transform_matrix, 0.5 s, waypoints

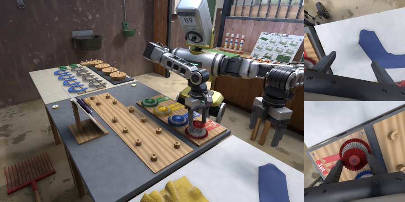R 391 179 71, 5 10 -99, 89 -45 0, 63. L 412 429 131, 1 0 -100, 65 76 1, 95. Base. Camera 1080 432 537, -72 -53 -45, -59 81 0
right matrix: 0.449 0.892 0.053 0.391 0.886 -0.452 0.103 0.179 0.115 0.001 -0.993 0.071; gripper: 0.063
left matrix: -0.761 0.648 0.006 0.412 0.648 0.761 0.003 0.429 -0.002 0.006 -1.000 0.131; gripper: 0.095
base: 0.000 0.000 0.000

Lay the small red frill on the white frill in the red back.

right matrix: 0.448 0.892 0.055 0.392 0.886 -0.451 0.105 0.179 0.119 0.002 -0.993 0.062; gripper: 0.061
